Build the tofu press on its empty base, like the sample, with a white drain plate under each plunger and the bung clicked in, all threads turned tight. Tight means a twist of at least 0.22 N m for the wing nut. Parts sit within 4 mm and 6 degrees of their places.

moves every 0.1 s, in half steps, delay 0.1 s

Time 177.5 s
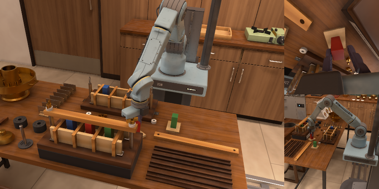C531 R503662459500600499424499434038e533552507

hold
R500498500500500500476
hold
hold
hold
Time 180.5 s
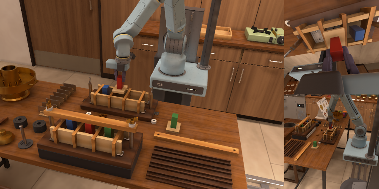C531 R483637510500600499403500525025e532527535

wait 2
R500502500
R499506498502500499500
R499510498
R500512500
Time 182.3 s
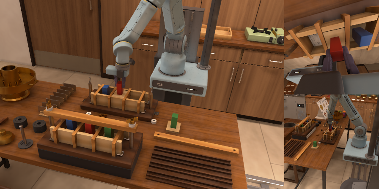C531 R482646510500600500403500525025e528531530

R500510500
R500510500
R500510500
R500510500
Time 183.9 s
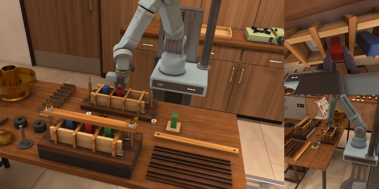C531 R482653510500600500403500525025e524535527

hold
hold
hold
R500500500500500500510
R500500500500500500507
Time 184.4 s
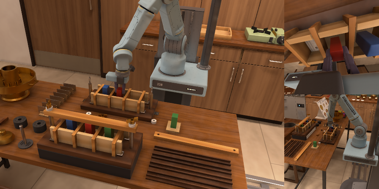C531 R482653510500600500403500525025e524535527

hold
hold
hold
hold
R502484499
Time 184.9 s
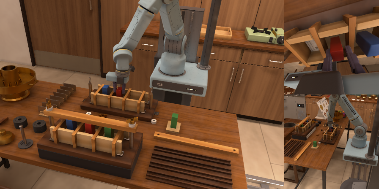C531 R482653510500600500403500525032e524535527

R502466499
R503444500
R505432496
R512442493
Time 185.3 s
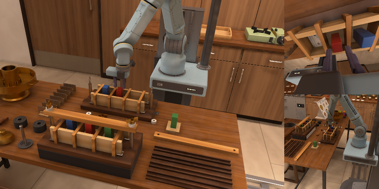C531 R483645510500600500403500525032e528531530

R522464489
R539482478
R559490468500502500503
R583494458500502500503
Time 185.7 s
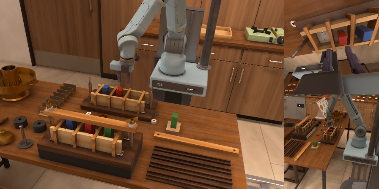C531 R489637506500600500403500525032e535527535

R599496448
R608500444
R610502443e569504488
R608510444e567510482
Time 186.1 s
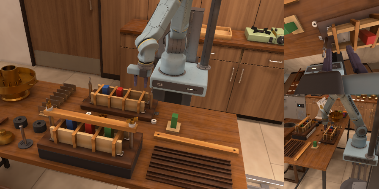C531 R511637495500600500403500526035e547525534

R608518444e563516478
R600532447500502500503
R596546451
R586552455
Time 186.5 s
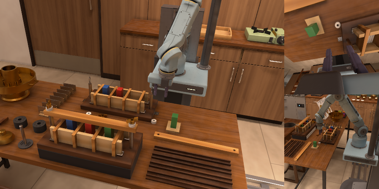C531 R533642484500600500404500527038e562529529

R568548464
R546536475497500500500
R529522486
R514510495
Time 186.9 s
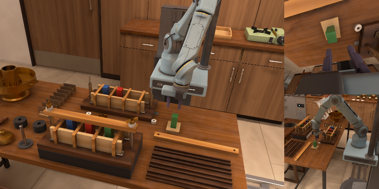C531 R547651476500600500404500527038e570536522

hold
hold
hold
hold
R499508486
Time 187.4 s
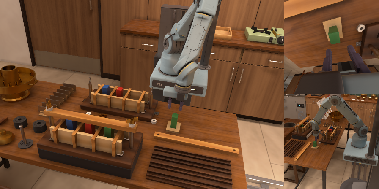C531 R548652476500600499404500527038e571537521

R498518474
R496534475502498499500
R497544482
R496540491
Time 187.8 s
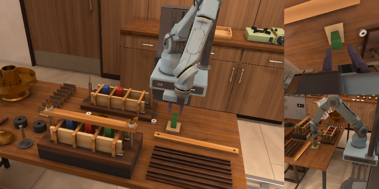C531 R547656472500600500403500526038e570541517

R496526498
R497512502
hold
R500500500
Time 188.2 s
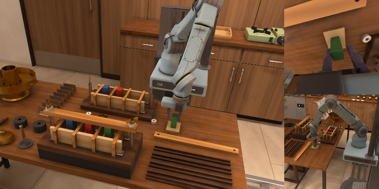C531 R547662471500600500403500526038e569545512

R500498500500500500476
hold
hold
hold
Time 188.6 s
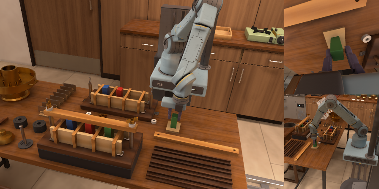C531 R547662471500600500403500526026e569545512

hold
hold
hold
hold
R500482500
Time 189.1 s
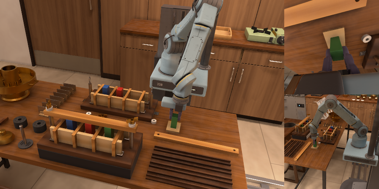C531 R547662471500600500403500526025e569545512

R497460502
R486426511e506458545
R475400516
R470382523
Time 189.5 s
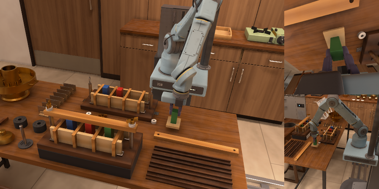C531 R545653472500600500403500526025e569540518

R463378528
R455384534
R443394540
R422418556
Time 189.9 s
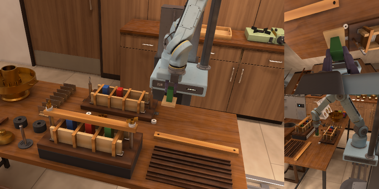C531 R538628478501600499403501526025e565526535

R406448568
R398478574501498502500e460480540
R398500577e464488522
R407530570
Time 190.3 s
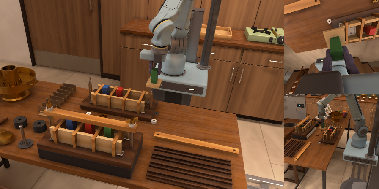C531 R519616492500600499403500525025e556519547

R420554560
R446578541
R470586523500500500500
R487570510
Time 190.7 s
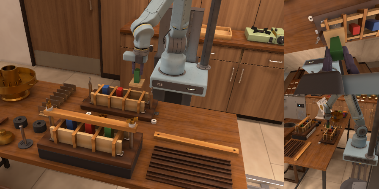C531 R502626504500600500403500525025e548521543

R495542504
R500520503
hold
hold
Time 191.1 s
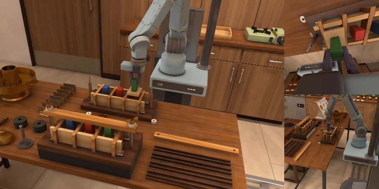C531 R500637506500600500403500525025e543525536

hold
hold
hold
R500504500
R500508500502500499500
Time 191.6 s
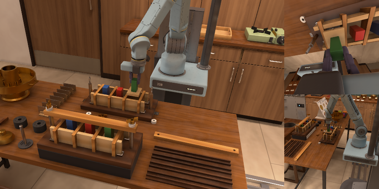C531 R500637506500600500403500525025e543525536

R500512500
R500512500
R501510502
R501510502
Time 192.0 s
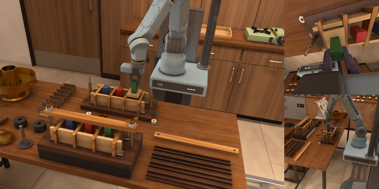C531 R500639506500600501403500525025e543526534

R500510500
R500510500
R500512500
R500512500
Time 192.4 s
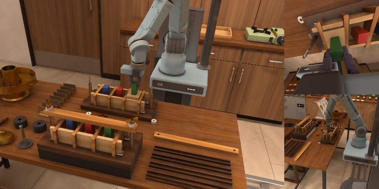C531 R500641506500600500403500525025e542527533

R500510500
R500510500
R500510500
R500512500
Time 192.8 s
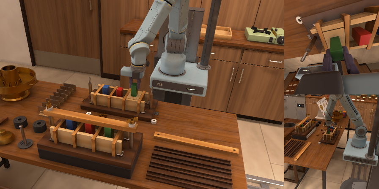C531 R500644506500600500403500525025e541528531

R500512500
R500510500
R500510500
R500510500
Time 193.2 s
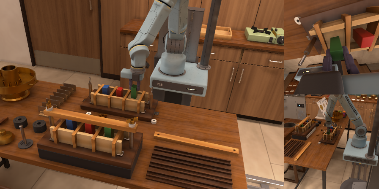C531 R500646506500600501403500525025e539529530

R500512500
R500510500
R500510500e500508490
R500510500
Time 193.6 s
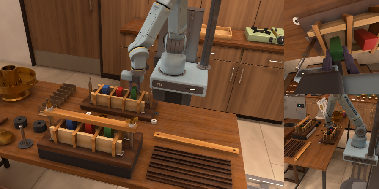C531 R500649506500600501403500525025e538530528

R500512500
R500512500
R500510500
R500510500
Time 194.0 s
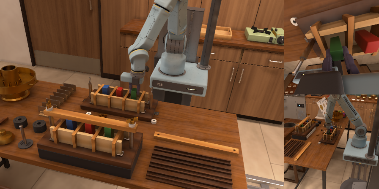C531 R500651506500600501403500525025e538532526

R500510500
R500510500
R501506502
R500500500
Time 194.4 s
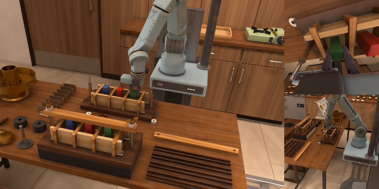C531 R500653506500600500403500525025e536533525

hold
hold
hold
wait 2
R500500500500500500510
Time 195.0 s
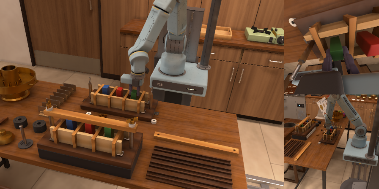C531 R500653506500600500403500525025e537533525

R500500500500500500507
hold
hold
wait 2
R503484500
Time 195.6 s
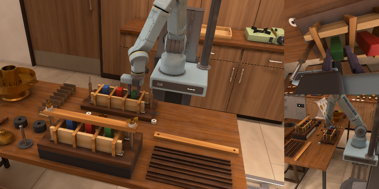C531 R500653506500600500403500525032e537533525

R503468500
R503450498500498500500
R504446492500494500500
R510466477500480500500
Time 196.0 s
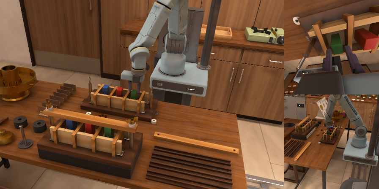C531 R501647506500600500403500525032e540529529

R520494463502466499503
R528514441502448499500
R538520427500434500505
R540522423498428501500
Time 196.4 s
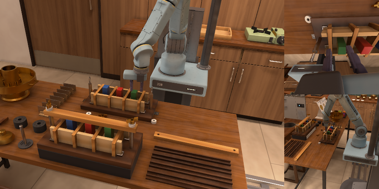C531 R505644497500600501400500499035e542529529

R541524422499426498500
R541526422499426498500e503532460
R538528421499426498503
R541532422497426500500
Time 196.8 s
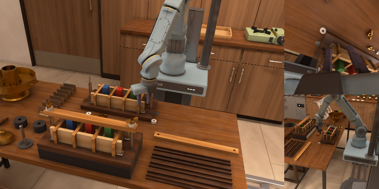C531 R513649481500600501415500447037e543535521

R538536427497428500500
R534536435498434501500
R526532445500446500500
R518524464499462498500
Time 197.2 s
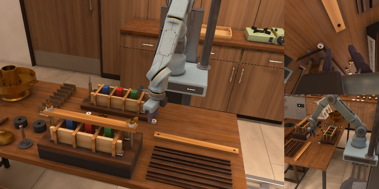C531 R521656465499600500454500411040e542543513

R510516477499478498503
R506506491500490500500
R502502496
hold
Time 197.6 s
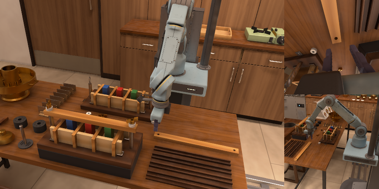C531 R524660459500600500473500404043e541548509

hold
hold
R513502498
R532504493
R561510484
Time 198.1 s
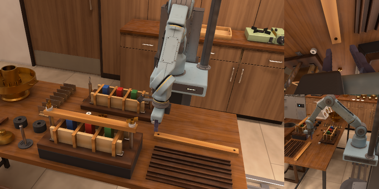C531 R525660459500600500473500404043e541548509

R583514478
R598516477e566516485
R600516477e569518486
R592516476498500501500e562518489
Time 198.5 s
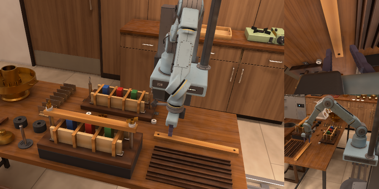C531 R542662454500600500473500404043e552550506

R577514480e550518490
R556510485e536514495
R534506492e520508497
R515502496e509504498
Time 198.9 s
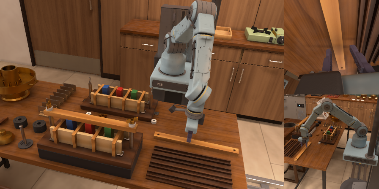C531 R559665450499600499473499404043e563554504

Re503500500
hold
hold
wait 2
R509510498
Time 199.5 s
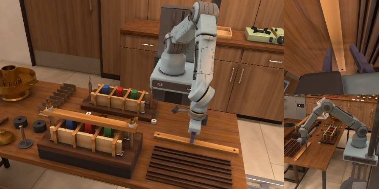C531 R561665450500600499473499404043e564555504

R518520497
R518532497499498498500
R512538496
R505534496
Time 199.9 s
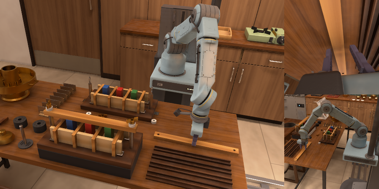C531 R564669449500600499474499404043e565557502

R502522493
hold
R499502498
hold
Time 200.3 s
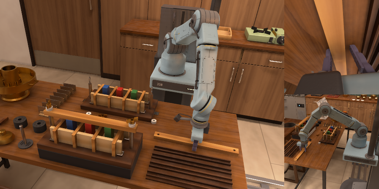C531 R564675448500600499474499404043e566561500

R500500500500500500475
hold
hold
hold
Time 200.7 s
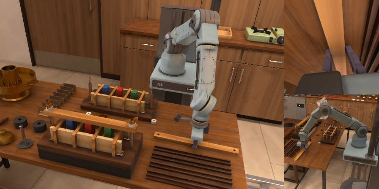C531 R564675448500600499474499404030e566561500

hold
hold
hold
hold
R498484501
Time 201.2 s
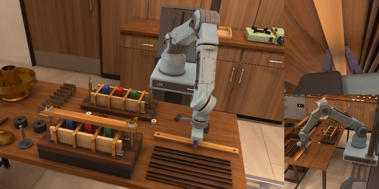C531 R564675448500600499474499404029e566561500

R495464504
R481438514
R465418526
R454402535e478426554
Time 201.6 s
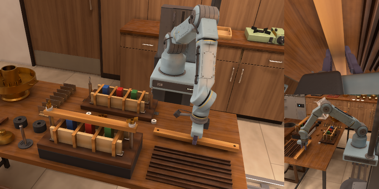C531 R563668449500600499474499404029e564556503

R449396538
R447396542503500500500
R441400544
R433410550
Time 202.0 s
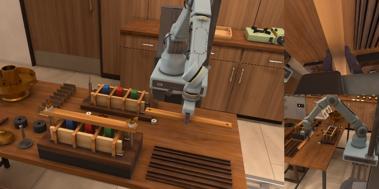C531 R552646458500600499474499404029e558539516

R424428559500498500500
R413450568
R407470572
R402486576
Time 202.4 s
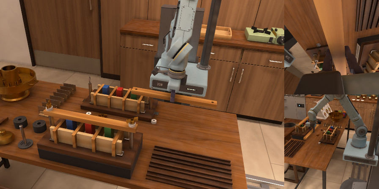C531 R536630471500600499474499403029e550527531

R404496575e465482536
R404502575
R404502575
R400504577
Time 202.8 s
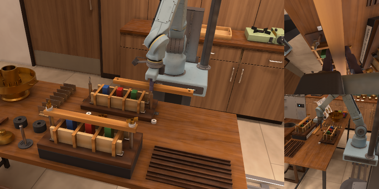C531 R515629487500600499475499403029e541523540

R403506578
R404508575
R407510572500498500500
R421512562
